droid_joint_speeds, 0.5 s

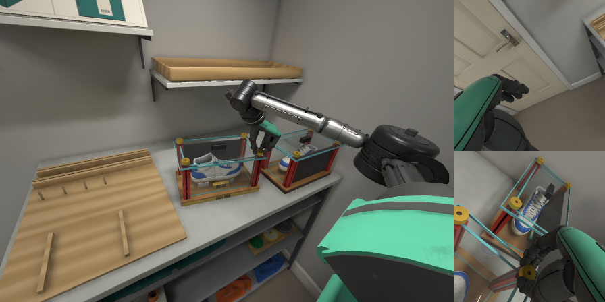R joints 87 78 -73 98 55 -114 114, 445 -526 174, 2 0 -100, -23 -97 0, 14, tips 16 33 124, 23 59 124, 7 65 124, -10 43 56, -22 42 51. L joints 93 74 -33 96 80 -108 15, 444 427 421, 0 1 -100, -100 0 0, 96, tips 15 12 123, 21 -106 124, 4 -106 125, -13 -107 122, -28 -104 102. Torso joints 239. Base. Head -42 26. Camera 128 -61 494, 61 -60 -52, -66 -75 9

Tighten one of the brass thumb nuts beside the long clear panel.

[0.00, 0.00, 0.00, 0.00, 0.00, 0.00, 0.00, 0.82, -0.015, -0.058, 0.024, 0.005, 0.021, 0.008, 0.002, 0.036, 0.016, 0.000, 0.000, 0.000, 0.000, 0.000, 0.000, 0.00, 0.00, 0.00, 0.00, 0.00, 0.00, 0.00, 0.00, 0.000, 0.000, 0.000, 0.000, 0.000, 0.000, 0.000, 0.000, 0.000, 0.000, 0.000, 0.000, 0.000, 0.000, 0.000, 0.000, 0.000, 0.000, 0.000, 0.00, 0.00]
